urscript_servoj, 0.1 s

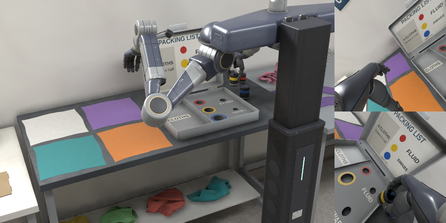R joints 49 58 -85 125 38 -86 45, 410 -91 153, 0 0 -100, 93 36 0, 33, tips 16 24 124, 23 73 126, 6 72 125, -10 43 56, -22 42 51. L joints 103 71 -50 121 85 -97 9, 329 400 293, 0 0 -100, -100 0 0, 96, tips 15 12 123, 21 -106 124, 4 -106 125, -13 -107 122, -28 -104 102. Torso joints 635. Base. Camera -1157 969 924, 81 -37 -45, -43 -90 -3
servoj([0.8508, 1.0048, -1.4887, 2.1850, 0.6557, -1.4941, 0.7841]) # right
rq_move(167) # right
set_thumb([0.016, 0.024, 0.124]) # right
set_index([0.023, 0.073, 0.126]) # right
set_middle([0.006, 0.072, 0.125]) # right
set_ring([-0.010, 0.043, 0.056]) # right
set_little([-0.022, 0.042, 0.051]) # right
servoj([1.7929, 1.2350, -0.8758, 2.1077, 1.4811, -1.6904, 0.1501]) # left
rq_move(0) # left
set_thumb([0.015, 0.012, 0.123]) # left
set_index([0.021, -0.106, 0.124]) # left
set_middle([0.004, -0.106, 0.125]) # left
set_ring([-0.013, -0.107, 0.122]) # left
set_little([-0.028, -0.104, 0.102]) # left
set_torso([0.635])
set_base([0.000, 0.000, 0.0000])

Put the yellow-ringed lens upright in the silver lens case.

servoj([0.6751, 0.9962, -1.4930, 2.1701, 0.5907, -1.5457, 0.8887]) # right
rq_move(206) # right
set_thumb([0.018, 0.044, 0.119]) # right
set_index([0.022, 0.060, 0.123]) # right
set_middle([0.006, 0.062, 0.122]) # right
servoj([1.7930, 1.2355, -0.8746, 2.1070, 1.4827, -1.6910, 0.1500]) # left
